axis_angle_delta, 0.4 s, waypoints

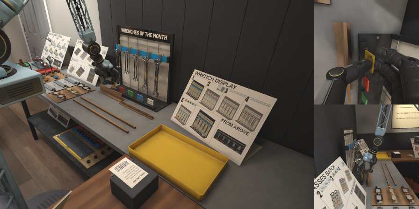R 704 76 926, 42 -6 -91, 90 -12 42, 0, tips 0 1 170, 30 27 179, 0 22 180, -30 27 179. Camera -171 -827 1437, 75 46 -48, 53 -84 3

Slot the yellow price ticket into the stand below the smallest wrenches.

position: 0.0 -0.1 -0.2; rotation: 0.88 -0.38 0.29 0.3; thumb: 0.0 0.2 -0.1; index: 0.0 0.1 0.1; middle: 0.0 -0.4 -0.1; ring: 0.0 0.0 0.0
